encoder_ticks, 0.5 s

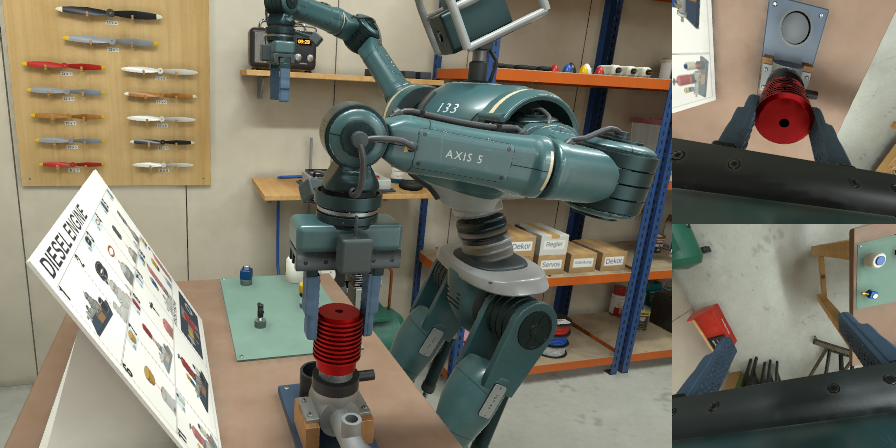R joints -18 136 41 99 135 -95 35, 387 -277 368, 0 0 -100, 0 100 0, 110. L joints 86 72 -78 82 89 -97 97, 462 487 147, 1 -2 -100, -100 4 -1, 52. Torso joints 429. Base. Camera 630 991 403, -29 -92 -26, -96 29 5
1843,3590,2514,3176,3582,963,2448,110,3026,2871,1158,2976,3059,946,3152,52,429,0,0,2048

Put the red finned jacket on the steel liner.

1843,3589,2514,3176,3582,964,2448,110,3021,2871,1157,2976,3059,951,3152,42,429,0,0,2048
